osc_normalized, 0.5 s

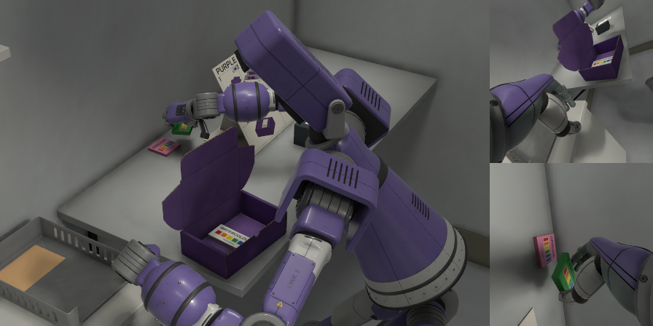R 593 -535 84, 6 -71 -70, 100 5 3, 51, tips 15 12 124, 21 80 125, 4 77 125, -13 72 121. L 435 254 144, 4 -17 -98, -26 95 -17, 30, tips 15 -24 124, 21 -70 125, 4 -70 125, -13 -70 121. Base. Camera -26 1448 1273, 17 -82 -54, -98 -21 0

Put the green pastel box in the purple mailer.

[0.011, 0.360, 0.143, 0.001, 0.012, 0.525, 0.24, 0.000, 0.000, 0.000, 0.000, 0.000, 0.000, 0.000, 0.000, 0.000, 0.000, 0.000, 0.000, 0.000, 0.000, 0.000, 0.000, 0.000, 0.000, 0.36, 0.000, 0.000, 0.000, 0.000, 0.000, 0.000, 0.000, 0.000, 0.000, 0.000, 0.000, 0.000, 0.000, 0.000, 0.000]
